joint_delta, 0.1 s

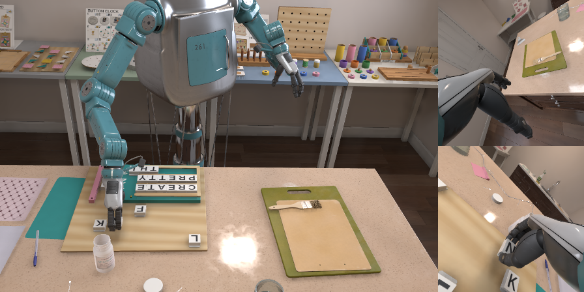R joints -3 40 11 77 22 -50 30, 387 -589 67, 0 0 -100, 78 -63 0, 32, tips 15 23 124, 21 69 126, 4 71 125. L joints 24 31 -31 141 19 -111 46, 369 180 289, 0 0 -100, -100 0 0, 96, tips 15 12 123, 21 -106 124, 4 -106 125. Torso joints 553. Base. Camera 1262 -1027 960, -60 59 -54, 67 74 5

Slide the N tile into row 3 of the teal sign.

R359468557663462465558485t501511498i500492498m500495498 B500500500
